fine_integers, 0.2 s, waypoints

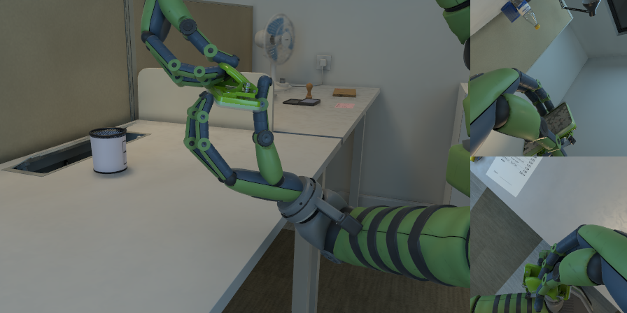R 637 -161 297, -53 66 -53, 63 -11 -77, 2, tips 16 36 147, 23 54 144, 7 52 145. L 625 -143 256, 19 -11 98, -97 15 21, 58, tips 15 -6 147, 23 -79 144, 6 -79 144. Camera 842 362 340, -37 -88 -28, -92 39 0
63694,-16139,29700,-18112,-11307,1466,217,1595,3561,14657,2314,5405,14353,708,5151,14515,62464,-14323,25648,2295,779,13974,5817,1464,-575,14694,2301,-7876,14393,616,-7908,14416

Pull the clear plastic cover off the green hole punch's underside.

63718,-16040,29861,-18089,-11281,1487,0,1748,6475,14081,2105,4200,13841,553,3587,13675,62593,-14330,24789,2305,788,13990,4253,1566,-2715,14809,2125,-5893,13895,617,-6732,14115
